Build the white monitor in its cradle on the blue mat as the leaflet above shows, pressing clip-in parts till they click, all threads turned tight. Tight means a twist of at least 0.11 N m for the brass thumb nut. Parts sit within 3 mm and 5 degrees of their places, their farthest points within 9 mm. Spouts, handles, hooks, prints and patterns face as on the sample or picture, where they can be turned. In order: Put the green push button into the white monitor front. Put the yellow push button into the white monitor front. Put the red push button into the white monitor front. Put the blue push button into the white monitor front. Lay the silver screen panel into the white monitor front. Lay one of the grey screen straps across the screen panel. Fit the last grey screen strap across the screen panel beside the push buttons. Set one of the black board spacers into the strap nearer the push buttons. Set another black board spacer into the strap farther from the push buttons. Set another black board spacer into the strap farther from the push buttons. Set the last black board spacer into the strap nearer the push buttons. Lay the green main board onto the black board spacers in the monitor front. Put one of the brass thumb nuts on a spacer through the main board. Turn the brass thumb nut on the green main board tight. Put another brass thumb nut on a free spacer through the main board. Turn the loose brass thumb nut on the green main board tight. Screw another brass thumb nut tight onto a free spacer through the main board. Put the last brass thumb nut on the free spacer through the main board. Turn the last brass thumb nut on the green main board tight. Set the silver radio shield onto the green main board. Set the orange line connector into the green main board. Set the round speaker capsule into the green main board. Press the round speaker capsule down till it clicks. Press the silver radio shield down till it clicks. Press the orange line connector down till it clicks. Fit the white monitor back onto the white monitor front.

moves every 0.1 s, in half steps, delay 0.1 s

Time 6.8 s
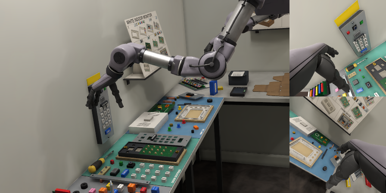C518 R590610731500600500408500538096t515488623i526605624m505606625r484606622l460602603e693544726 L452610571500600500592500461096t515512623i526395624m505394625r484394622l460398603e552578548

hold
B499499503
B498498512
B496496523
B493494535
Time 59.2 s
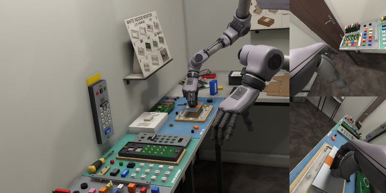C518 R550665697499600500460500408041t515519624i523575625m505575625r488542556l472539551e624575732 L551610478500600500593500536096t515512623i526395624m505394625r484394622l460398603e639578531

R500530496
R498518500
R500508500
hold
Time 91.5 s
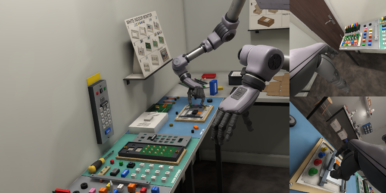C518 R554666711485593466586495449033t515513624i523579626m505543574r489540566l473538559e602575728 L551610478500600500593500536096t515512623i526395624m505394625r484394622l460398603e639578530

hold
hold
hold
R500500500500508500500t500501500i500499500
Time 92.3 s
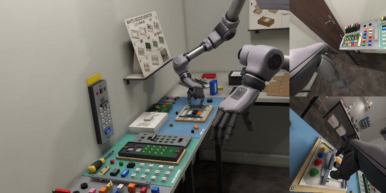C518 R553666711481594470577495436032t515514624i523579626m505543574r489540566l473538559e605574731 L551610478500600500593500536096t515512623i526395624m505394625r484394622l460398603e639578530

R500498500503536496500
R502500498503536496500
R502500498504536498500
R502500500504538498500
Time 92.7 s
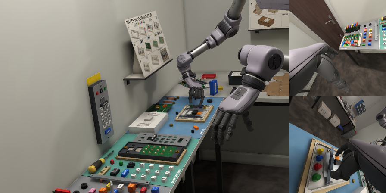C518 R553666711477595479557496418032t515514624i523579626m505543574r489540566l473538559e610571736 L551610478500600500593500536096t515512623i526395624m505394625r484394622l460398603e639578530

R500500500504538498500
R500500498504536498500
R500500498504536498500
R500500498503538496500
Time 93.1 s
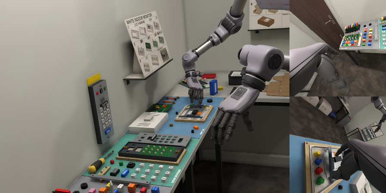C518 R553666711475596489533497405032t515514624i523579626m505543574r489540566l473538559e615568740 L551610478500600500593500536096t515512623i526395624m505394625r484394622l460398603e639578530

R500500498503538496500
R500500500504536498500
R500500500504536498500
R500498498504536498500
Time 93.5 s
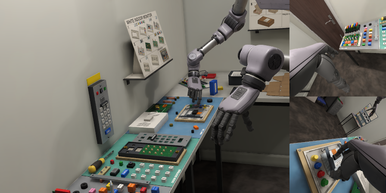C518 R553666712476597499505500400032t515514624i523579626m505543574r489540566l473538559e620565742 L551610478500600500593500536096t515512623i526395624m505394625r484394622l460398603e639578530

R500500498504538498500
R500500498504538498500
R500500498503536496500
R500500498503536496500
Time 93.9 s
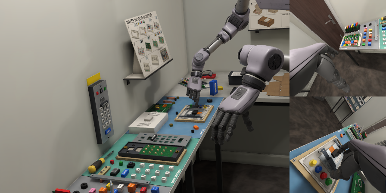C518 R553666711480598507477503403032t515514624i523579626m505543574r489540566l473538559e626565742 L551610478500600500593500536096t515512623i526395624m505394625r484394622l460398603e639578530

R500500498506538497500
R500500498504538498500
R498500498502538496500
R498500500502538496500
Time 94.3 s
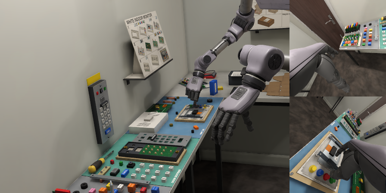C518 R553666712486598515452506413032t515514624i523579626m505543574r489540566l473538559e633568739 L551610478500600500593500536096t515512623i526395624m505394625r484394622l460398603e639578530

R500502500500538496500
R500502500498538496500
R498500502498538496500
R498500500498538496500
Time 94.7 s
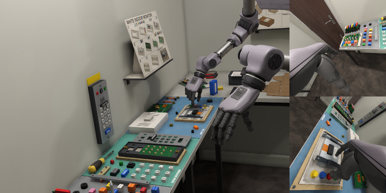C518 R553666712493598516429507430032t515514624i523579626m505543574r489540566l473538559e637571735 L551610478500600500593500536096t515512623i526395624m505394625r484394622l460398603e639578530

R498500500498538496500
R496500500496538497500
R498500502496538497500
R498500502497538494500
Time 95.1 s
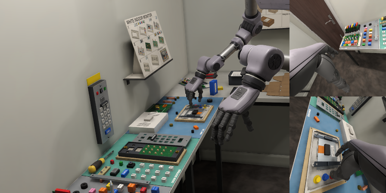C518 R553666712501599514413507451032t515514624i523579626m505543574r489540566l473538559e640573731 L551610478500600500593500536096t515512623i526395624m505394625r484394622l460398603e639578530

R498500502497538494500
R498500500496538497500
R500502502496538497500
R500502502498536496500
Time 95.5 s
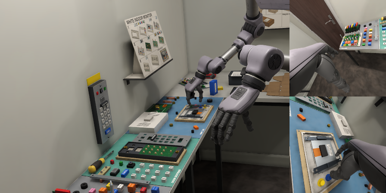C518 R553666712508599510403510478032t515514624i523579626m505543574r489540566l473538559e642576727 L551610478500600500593500536096t515512623i526395624m505394625r484394622l460398603e639578530

R498500502498536496500
R498500500496538497500
R498500500495538495500
R498500502497536494500
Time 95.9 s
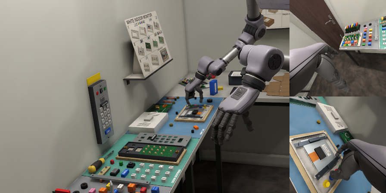C518 R553666712513599504401513505032t515514624i523579626m505543574r489540566l473538559e642578724 L551610478500600500593500536096t515512623i526395624m505394625r484394622l460398603e639578530

R498500502498536496500
R500500502498536496500
R500500502498534496500
R498500502498532496500
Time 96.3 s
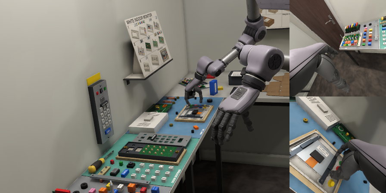C518 R552666712516599498406516530032t515514624i523579626m505543574r489540566l473538559e641580721 L551610478500600500593500536096t515512623i526395624m505394625r484394622l460398603e639578530

R500500500498528496500
R500500500498522496500
R500502502498516498500
R500502502500508498500
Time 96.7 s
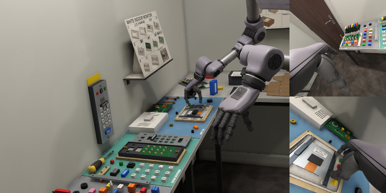C518 R552666712518598493413519546032t515514624i523579626m505543574r489540566l473538559e639581719 L551610478500600500593500536096t515512623i526395624m505394625r484394622l460398603e639578530

R500502500
R500502498500500500500
R500502500
hold
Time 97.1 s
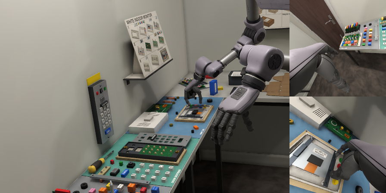C518 R553666712518598493414519547032t515514624i523579626m505543574r489540566l473538559e639581718 L551610478500600500593500536096t515512623i526395624m505394625r484394622l460398603e639578530

hold
R500508500
R500516500
R502518500
R502514500500500502500
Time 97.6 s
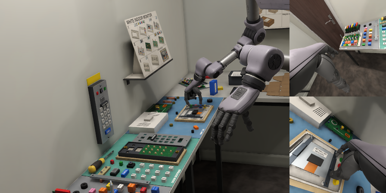C518 R553669713518598493414519547032t515514624i523579626m505543574r489540566l473538559e639582717 L551610478500600500593500536096t515512623i526395624m505394625r484394622l460398603e639578530

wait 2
Ri500501500
hold
Rt500501500i500498500
R500502500t500505500i500495500
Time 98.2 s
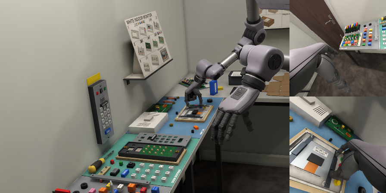C518 R553670713517598493413518547032t515514624i523579626m505543574r489540566l473538559e639582717 L551610478500600500593500536096t515512623i526395624m505394625r484394622l460398603e639578530

hold
Rt499500500i500494500
Rt500499500i500494500
Ri499494500
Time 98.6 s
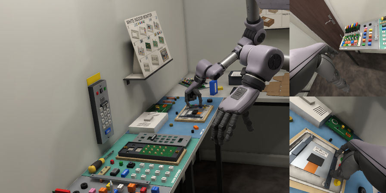C518 R552670713517598493413518547029t515515625i523573626m505543574r489540566l473538559e639582717 L551610478500600500593500536096t515512623i526395624m505394625r484394622l460398603e639578530

Ri499494500
Ri499494500
Ri499493500
Ri500495500
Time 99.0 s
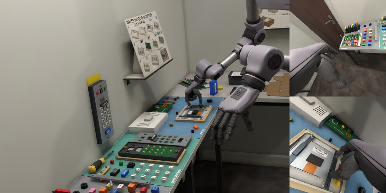C518 R552670713517598493413518547027t515513625i522568626m505543574r489540566l473538559e639582717 L551610478500600500593500536096t515512623i526395624m505394625r484394622l460398603e639578530

Rt500507499i499495498
Rt500512499i499491497m500500497r500500497l500500498
Rt501515498i499487496
Rm500500497r500500497l500500497
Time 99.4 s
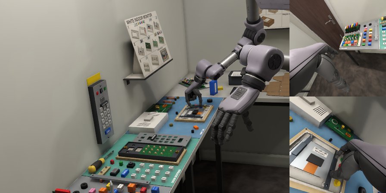C518 R552670713517598493413518547025t515515624i522567626m505544572r489540564l473538558e639583717 L551610478500600500593500536096t515512623i526395624m505394625r484394622l460398603e639578530

R502500500500500500500t501514498i499486496m500500497r500500497
R502496498502500502500m500500497r500500497l500500498
R504494498503502506500m500500497r500500497l500500498
R504492498503502508500
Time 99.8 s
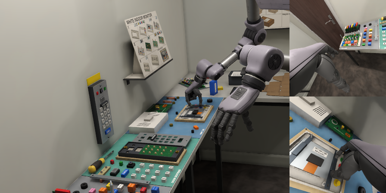C518 R553669712515599494413516548025t514516624i522567626m505544568r489540560l473538555e640582716 L551610478500600500593500536096t515512623i526395624m505394625r484394622l460398603e639578530

R504492500503502508500t503513498m500500497r500501497l500501498
R504492498503500510500
R506492497505500511500m500500497r500501498l500501498
R506494497505502511500
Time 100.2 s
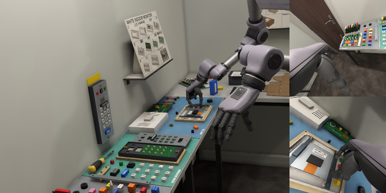C518 R553667712508600497413508548025t514516624i522567626m505544565r488541557l473539553e644582716 L551610478500600500593500536096t515512623i526395624m505394625r484394622l460398603e639578530

R504496498505502511500m500501498r500501499l500501498
R504496498503502510500
R504496500503500508500
hold
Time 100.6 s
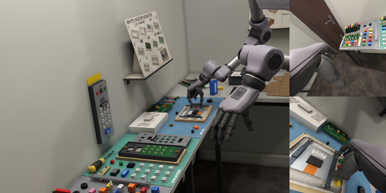C518 R554666712501600500413501550025t514516624i522567626m505545563r488542556l472540551e646581714 L551610478500600500593500536096t515512623i526395624m505394625r484394622l460398603e639578530

R500498500500500502500
hold
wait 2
R498500498
R496498498500500502500
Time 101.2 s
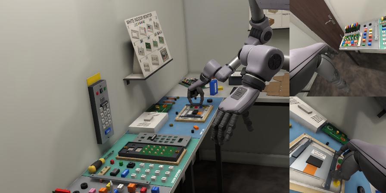C518 R554666712500600500413500550025t514516624i522567626m505545563r488542556l472540551e647581714 L551610478500600500593500536096t515512623i526395624m505394625r484394622l460398603e639578530

R496502500
R498506502
R498508500
R500508498
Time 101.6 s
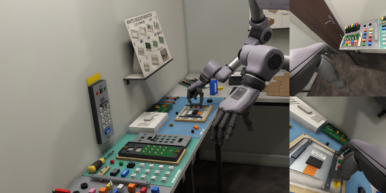C518 R553667712499600500413499550025t514516624i522567626m505545563r488542556l472540551e646582714 L551610478500600500593500536096t515512623i526395624m505394625r484394622l460398603e639578530

hold
hold
hold
R500508500
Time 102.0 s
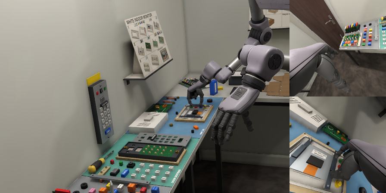C518 R553668712499600500413499550025t514516624i522567626m505545563r488542556l472540551e646582713 L551610478500600500593500536096t515512623i526395624m505394625r484394622l460398603e639578530

R500518500
R500520500
R500518500
R498512500
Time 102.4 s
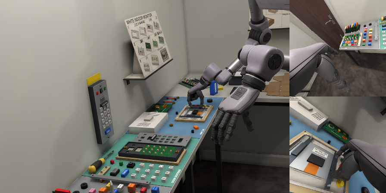C518 R553672712499600500413499549025t514516624i522567626m505545563r488542556l472540551e645583712 L551610478500600500593500536096t515512623i526395624m505394625r484394622l460398603e639578530

hold
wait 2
Rt501507499i499493498
R500500500502502500500t500499500i500499500
Ri500501500
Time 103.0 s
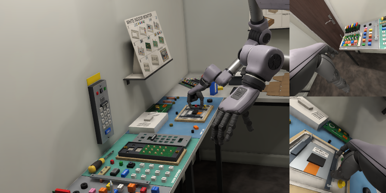C518 R553672712499600500413499550026t514515624i522567626m505545563r488542556l472540551e644584711 L551610478500600500593500536096t515512623i526395624m505394625r484394622l460398603e639578530

R500500500500500500500
Rt501500500i500501500
R500496500t500499500i500501500
R500486500t500495500i500505500m500500501
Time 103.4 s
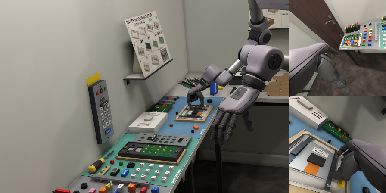C518 R553672712499600501413499550028t514513624i522569626m505545563r488542556l472540551e644583711 L551610478500600500593500536096t515512623i526395624m505394625r484394622l460398603e639578530

R502478500500498500500i501509500m500499505r500499504l500499504
R502474500t501498500m500498507r500498506
R500476500t501501500m500499507r500498506l500499505
R500486500t501503500m500500506r500499505l500499504
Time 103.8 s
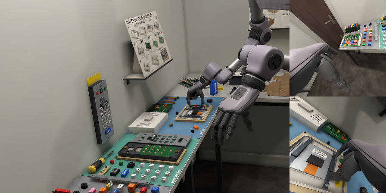C518 R553668712499600501413499549036t514510624i523578626m505543569r489540561l473539555e646582714 L551610478500600500593500536096t515512623i526395624m505394625r484394622l460398603e639578530

Rt500503500r500500504l500499504
Rt500503500
Rt500503500
R498500500t500502500i500497499m500500501
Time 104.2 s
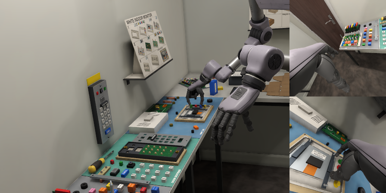C518 R553666712499600501413499549032t515513624i523578626m505543574r489540566l473538559e646582714 L551610478500600500593500536096t515512623i526395624m505394625r484394622l460398603e639578530

R494500501500494500500t500504500i499494499
R488500499500484500500t500507500i499491500
R480500500500478500500t500510500i499490500
R474500501500474500500t500511500i500496500
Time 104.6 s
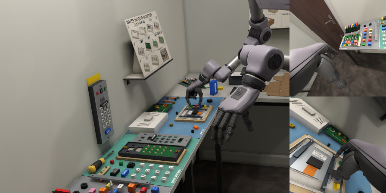C518 R551667712499600500409499540021t515520624i522569626m505543574r489540566l473538559e645581716 L551610478500600500593500536096t515512623i526395624m505394625r484394622l460398603e639578530

R470500500500470500500t500505500i500496500
R468500500500466500500t500503500
R466498500500464500500t500499500i500499500
R466498500500462500500t501505499i500495499m500500499r500500499l500500499
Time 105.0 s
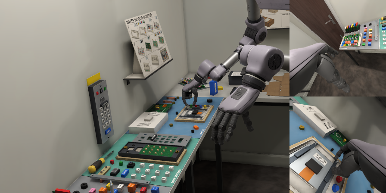C518 R544667711499600500401499517013t515526624i522566626m505543574r489540566l473538559e639581719 L551610478500600500593500536096t515512623i526395624m505394625r484394622l460398603e639578530

R468502500500462500500t500502500i500499500m500501500r500500501l500500501
R468502500500462500500t500502500i500497500r500500501l500500501
R466500498500464500500t500506499i499494498m500500498r500500498l500500499
R464498498500462500500t500499500i500501500m500499500r500500499l500500499
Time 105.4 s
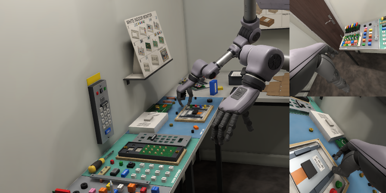C518 R537667711499600500401499489008t515530624i522561625m505544574r489540566l473538560e632580723 L551610478500600500593500536096t515512623i526395624m505394625r484394622l460398603e639578530

R466500498500462498500t500499501r500500501l500499500
R468500500500462498500m500500501r500500501l500500501
R468502500500464500500
R468502500500466500500
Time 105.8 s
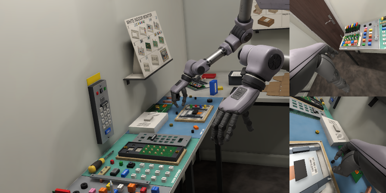C518 R529667711499600500407499463010t515528625i522564625m505543574r489540566l473537560e622579726 L551610478500600500593500536096t515512623i526395624m505394625r484394622l460398603e639578530

R474506499500472500500
R482512498500478500500
R490522497500486500500
R494526499500492500500
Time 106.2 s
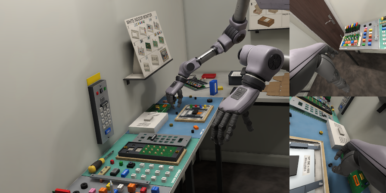C518 R525670711499600500415499448010t515529625i522564625m505543574r489540566l473538560e614579725 L551610478500600500593500536096t515512623i526395624m505394625r484394622l460398603e639578531

R500520500
R500508500
hold
R500502500
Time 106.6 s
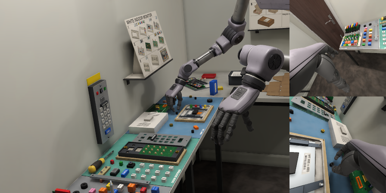C518 R525672711499600500415500447010t515529625i522564625m505543574r489540566l473538560e612580723 L551610478500600500593500536096t515512623i526395624m505394625r484394622l460398603e639578531

hold
hold
R500508500
R502516498
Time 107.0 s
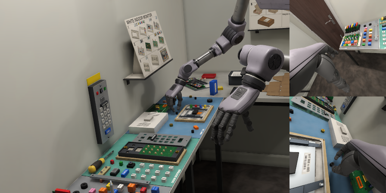C518 R525673711499600500415500447010t515529625i522564625m505543574r489540566l473538560e612581723 L551610478500600500593500536096t515512623i526395624m505394625r484394622l460398603e639578530

R502520498
R500518500
R500510500
hold
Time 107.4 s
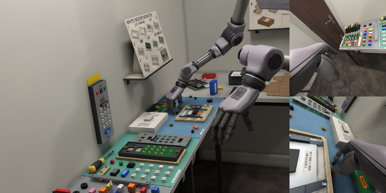C518 R525677711499600500415500447010t515528625i522564625m505543574r489540566l473538560e611582721 L551610478500600500593500536096t515512623i526395624m505394625r484394622l460398603e639578530

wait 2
Rt500506499i500497500
Rt500507499i500496500
Rt500506500i500496500
Rt500504500i500496500
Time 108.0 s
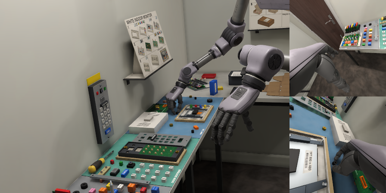C518 R525677711500600500415500447004t515534624i522561625m505543574r489540566l473538560e611582721 L551610478500600500593500536096t515512623i526395624m505394625r484394622l460398603e639578530

Rt500503500i500496500
Rt500504500i500495500
Rt501502499i500497499
Rt501506498i500494498m500500497r500500498l500500498
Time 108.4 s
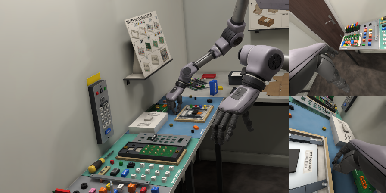C518 R525677711499600500415500447000t515536625i521559626m505543574r489540566l473538560e611582721 L551610478500600500593500536096t515512623i526395624m505394625r484394622l460398603e639578530

R500494500r500500497
R500478500500496500500t501508498i500493498m500500497r500500497l500500497
R507466505500492500500m500500497r500500497
R519462510498486500500m500500497r500500497l500500498
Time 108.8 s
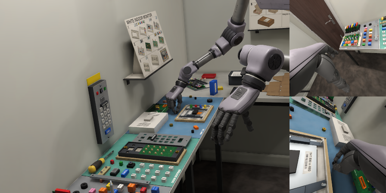C518 R525673711499600500416500445000t515537624i521558626m505544571r489540563l473538557e613580724 L551610478500600500593500536096t515512623i526395624m505394625r484394622l460398603e639578530

R532460514496480500500m500500497r500500497l500500498
R544460517496474502500
R549466518496472502500m500500497r500501498l500501498
R549470518496474500500
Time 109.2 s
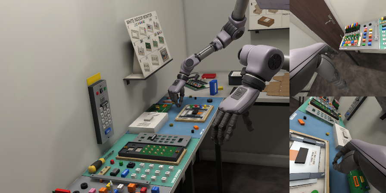C518 R533665714498600498426498433000t514537624i521558626m505544567r489540559l473538555e617571737 L551610478500600500593500536096t515512623i526395624m505394625r484394622l460398603e639578530

R538480516496478500500
R525498511496482500500
R515516504498488500500
R504524502498494500500
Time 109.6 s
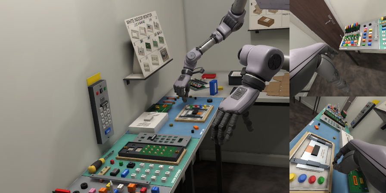C518 R540663717498600496437496422000t514537624i521558626m505544565r488541558l473539554e617565742 L551610478500600500593500536096t515512623i526395624m505394625r484394622l460398603e639578530

R502522500
R500512500500498498500
hold
hold
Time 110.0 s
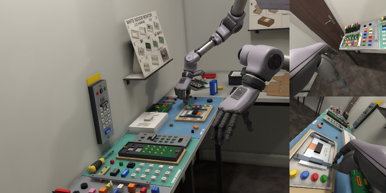C518 R540666716499600495439496421000t514537624i521558626m505544565r488541558l473539554e616568740 L551610478500600500593500536096t515512623i526395624m505394625r484394622l460398603e639578530

hold
R500504502
R500508502
R500510500
R500510500
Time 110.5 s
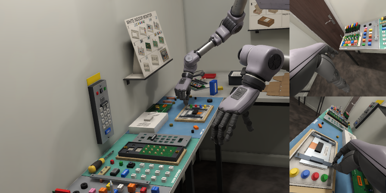C518 R540667717499600495439496421000t514537624i521558626m505544565r488541558l473539554e616569739 L551610478500600500593500536096t515512623i526395624m505394625r484394622l460398603e639578530

hold
hold
hold
R500508500
